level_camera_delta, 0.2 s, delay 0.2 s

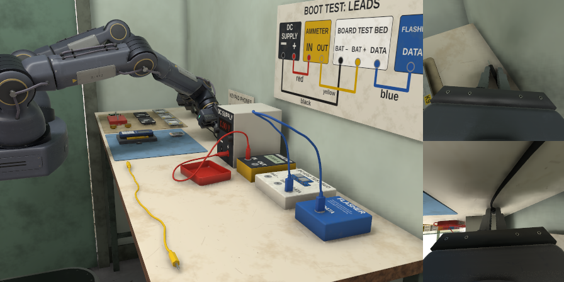R 52 325 1218, 43 64 -64, 83 0 56, 9. L -71 325 1729, 19 64 74, 97 0 -25, 17. Base. Camera 341, 0 26 97, 100 0 0

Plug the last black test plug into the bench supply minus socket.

R501501499500500500491 L500501500500500500484 B500500500
